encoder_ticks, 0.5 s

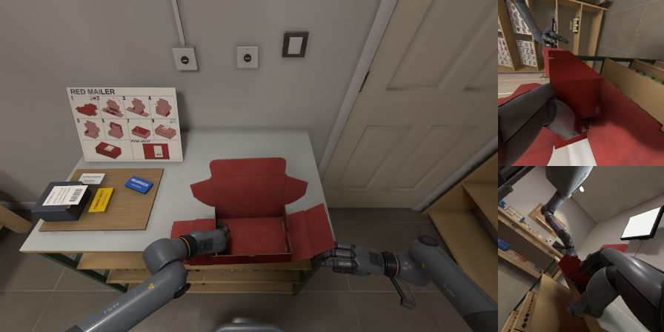R joints -13 46 -11 81 136 -81 -117, 321 -245 828, 14 74 -65, 12 64 76, 59, tips 17 9 123, 27 85 125, 6 84 124, -16 85 121. L joints -11 43 -46 114 21 -18 -60, 424 101 822, 73 -3 -69, 4 100 0, 0, tips 18 -37 124, 24 -51 124, 6 -50 123, -13 -48 120. Torso joints 765. Base. Head 0 50. Camera 125 0 1516, 65 0 -76, 0 -100 0
1896,2566,1923,2971,3601,1122,721,59,17,9,123,27,85,125,6,84,124,-16,85,121,1921,2538,1526,3350,2283,1843,1360,0,18,-37,124,24,-51,124,6,-50,123,-13,-48,120,765,0,0,2048,2047,2616

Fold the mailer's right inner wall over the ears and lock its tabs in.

1938,2598,1895,3112,3596,1165,837,56,17,11,123,27,83,125,6,84,125,-16,83,121,1922,2535,1521,3338,2283,1853,1354,0,22,-64,111,23,-40,120,6,-47,122,-13,-45,119,765,0,0,2048,2046,2615
